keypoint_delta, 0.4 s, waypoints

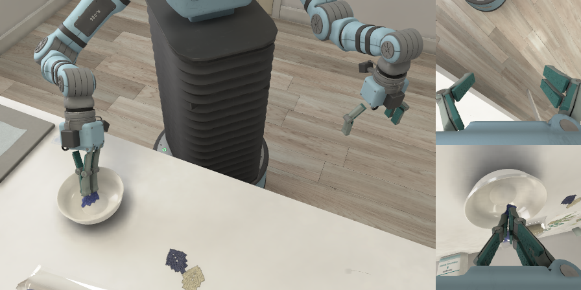R -294 746 520, 2 80 -60, 93 -23 -29, 2. L 365 710 672, 0 100 0, 93 0 36, 120. Camera 1571, 0 76 65, 100 0 0

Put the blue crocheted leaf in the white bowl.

R499529501503501500494503503 L500500500
